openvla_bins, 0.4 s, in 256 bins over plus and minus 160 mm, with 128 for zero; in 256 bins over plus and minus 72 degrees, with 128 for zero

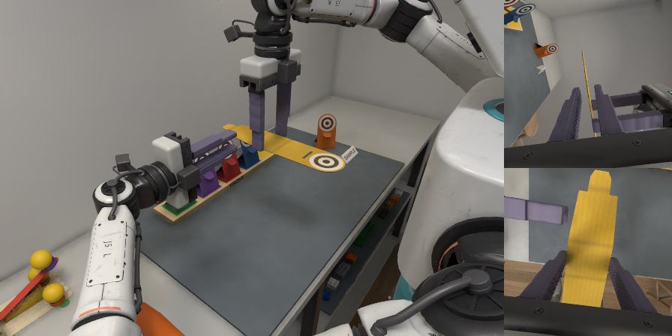R 38 -64 664, 1 85 53, 64 -42 65, 69. L -47 -54 670, 64 -43 64, -2 -84 -54, 22. Base. Camera 1412, -1 -84 -53

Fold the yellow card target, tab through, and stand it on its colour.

128 128 128 128 128 128 125 130 127 130 128 128 128 44 128 128 128
